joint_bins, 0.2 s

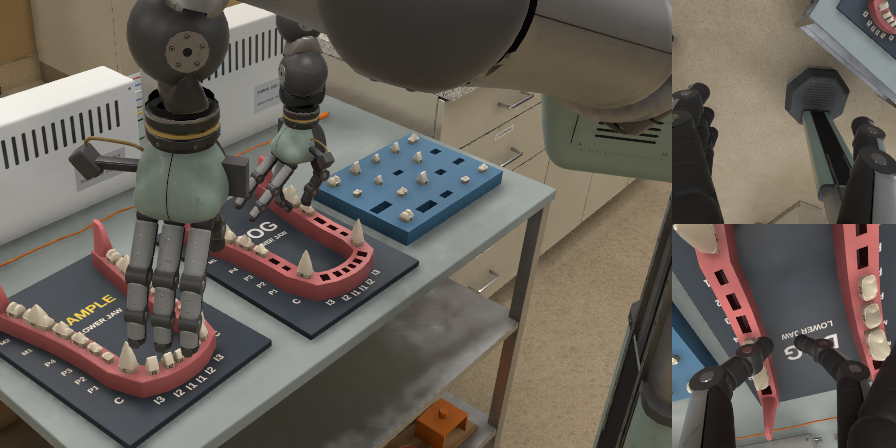R joints 57 56 -85 94 -66 -19 76, 464 -336 101, 1 2 -100, 69 72 2, 19, tips 0 -19 145, 23 103 129, 0 17 147, -23 102 130. L joints 133 60 -128 126 -78 17 -119, 424 317 403, 0 0 -100, 0 -100 0, 126, tips 0 76 145, 23 -74 147, 0 -74 147, -23 -74 147. Torso joints 902. Base. Camera 203 929 882, 13 -83 -54, -98 -18 5

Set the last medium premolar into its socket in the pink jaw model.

121 148 131 130 134 133 138 38 128 128 128 128 128 128 128 128 128 128 128 128 128 128 128 128 128 128 128 255 128 128 128 128 128 128 128 128 128 128 128 128 128 128 128 128
